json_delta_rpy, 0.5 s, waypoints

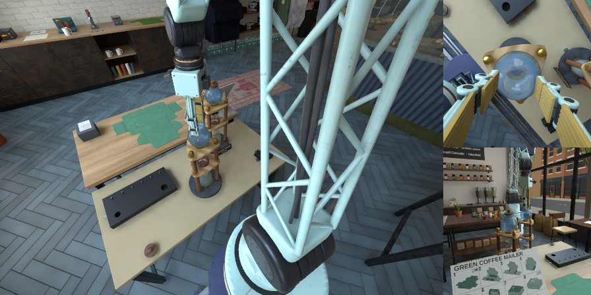R 525 -76 1212, 1 0 -100, 70 -71 0, 67. Base. Camera 42 163 1661, 53 -40 -75, -60 -80 0

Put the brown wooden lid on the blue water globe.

{"arm": {"position": {"x": -0.7, "y": 0.6, "z": 19.9}, "rotation": {"roll": 0.1, "pitch": 0.0, "yaw": 0.0}, "grip": 0.42}, "base": {"forward": 0.0, "left": -0.1, "turn_left": 0.0}}
